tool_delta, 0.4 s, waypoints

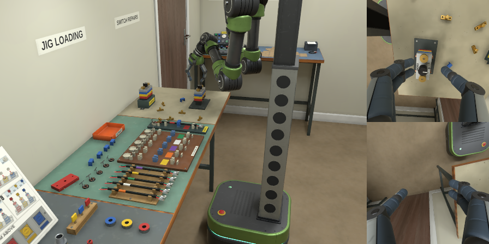R 338 568 2225, 0 100 0, -39 0 -92, 83, tips 0 -51 145, 12 50 147, -12 50 147. L 64 568 1861, 0 100 -1, -96 0 27, 53, tips 0 35 145, 12 -35 147, -12 -35 147. Base. Camera 743, -1 41 91, 100 2 0

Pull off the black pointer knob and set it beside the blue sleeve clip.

R501501500500500500500t500500500i500500500m500500500 L501500500500500500501t500500500i500499500m500499500 B502465500
